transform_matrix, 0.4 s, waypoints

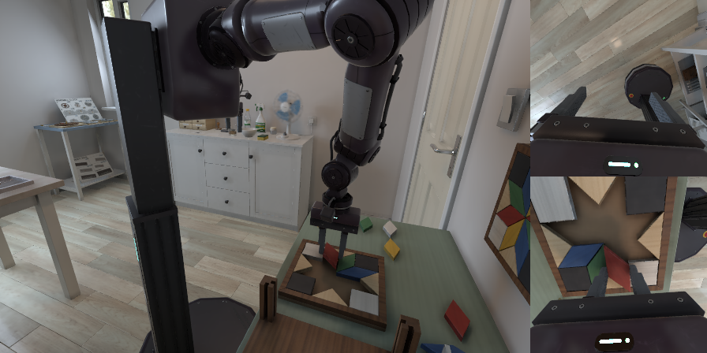R 240 -372 45, 0 0 -100, -57 82 0, 37. L 340 365 244, 0 0 -100, 0 -100 0, 110. Base. Camera -201 -740 442, 51 79 -34, 84 -54 1
right matrix: -0.823 -0.569 -0.002 0.240 -0.569 0.823 -0.002 -0.372 0.003 -0.001 -1.000 0.045; gripper: 0.037
left matrix: 1.000 0.000 -0.003 0.340 0.000 -1.000 -0.001 0.365 -0.003 0.001 -1.000 0.244; gripper: 0.110
base: 0.000 0.000 0.000

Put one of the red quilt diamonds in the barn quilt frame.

right matrix: -0.823 -0.568 -0.001 0.239 -0.568 0.823 -0.003 -0.374 0.002 -0.002 -1.000 0.043; gripper: 0.032
left matrix: 1.000 0.000 0.000 0.339 0.000 -1.000 -0.001 0.365 0.000 0.001 -1.000 0.244
